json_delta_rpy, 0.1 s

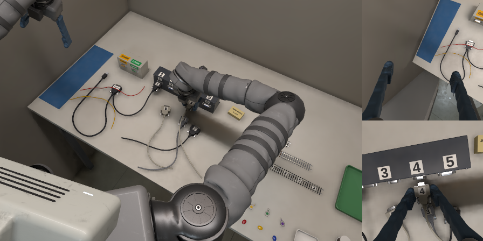R 554 -365 56, 20 -17 -96, -67 -74 0, 32. L 703 90 371, 25 28 -93, -41 -84 -36, 124. Camera -54 -178 977, 50 -12 -86, -20 -98 2

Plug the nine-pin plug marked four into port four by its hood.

{"right": {"position": {"x": 1.7, "y": -1.5, "z": 0.1}, "grip": 0.00}}
